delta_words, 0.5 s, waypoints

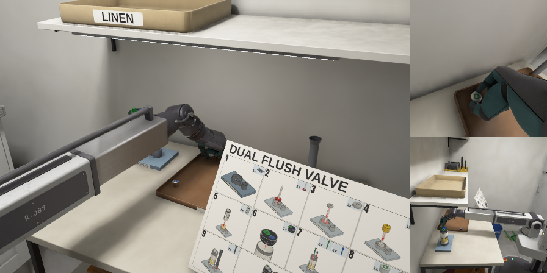R 16 639 1151, -5 95 32, 98 -1 17, 5, tips 15 29 122, 16 64 122, 6 33 80, -8 30 72, -16 31 63. Base. Camera 661, -1 44 90, 100 1 0

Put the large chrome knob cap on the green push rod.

R left 11 up 49 away 2 ccw 4 close 5t501511497i501489497m500499492r500498493l500500496 B500500500
